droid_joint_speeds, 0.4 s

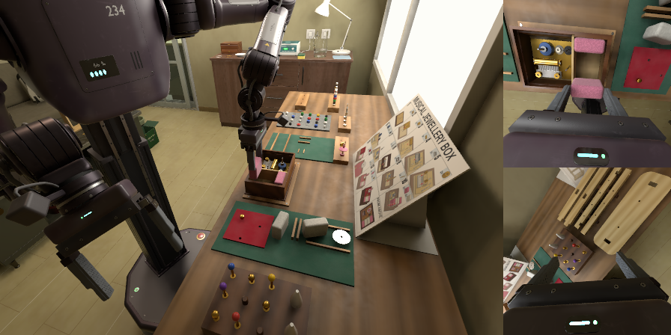R joints -15 4 -9 138 9 -88 29, 439 -181 230, 56 7 -82, -36 -88 -32, 110. L joints 94 69 -124 133 -66 -19 -8, 290 255 121, 0 0 -100, 38 -92 0, 64. Torso joints 779. Base. Camera 709 -211 550, -55 59 -59, 75 65 -5

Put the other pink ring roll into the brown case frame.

[0.00, 0.00, 0.00, 0.00, 0.00, 0.00, 0.00, 0.00, -0.15, -0.07, -0.04, -0.11, 0.16, -0.11, -0.08, 0.47, 0.000, 0.000, 0.000, 0.000]
